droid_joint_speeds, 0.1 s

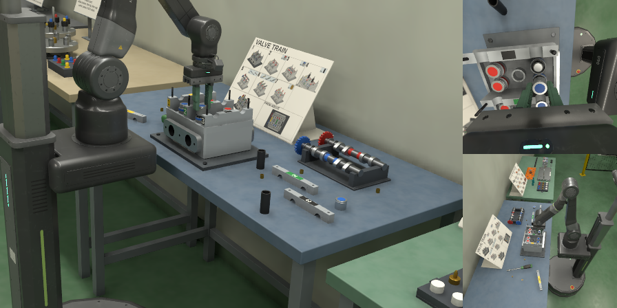R joints -2 21 119 0 40 93, 360 -54 153, 0 0 -100, -100 2 0, 29. Torso joints 545. Base. Camera -646 -1530 695, 57 74 -36, 81 -59 5

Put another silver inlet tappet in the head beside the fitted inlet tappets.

[0.00, 0.07, 0.03, 0.00, -0.10, 0.00, 0.83, 0.000, 0.000, 0.000, 0.00]
